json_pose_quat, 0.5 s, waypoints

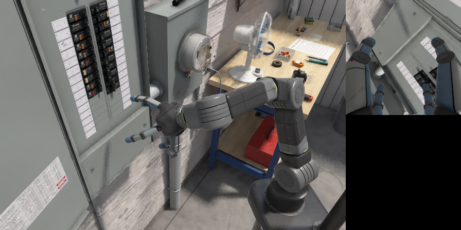R 547 -67 1284, 58 -58 -57, 40 -40 82, 150, tips 0 -86 147, 86 0 147, 0 86 146, -86 0 147. Camera 578 545 1836, -13 -75 -65, -99 17 0
{"arm": {"position": [0.547, -0.067, 1.284], "rotation": [0.428, 0.819, 0.338, 0.178], "gripper": 0.150, "thumb": [0.000, -0.086, 0.147], "index": [0.086, 0.000, 0.147], "middle": [0.000, 0.086, 0.146], "ring": [-0.086, 0.000, 0.147]}}

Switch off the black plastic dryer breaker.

{"done": true}
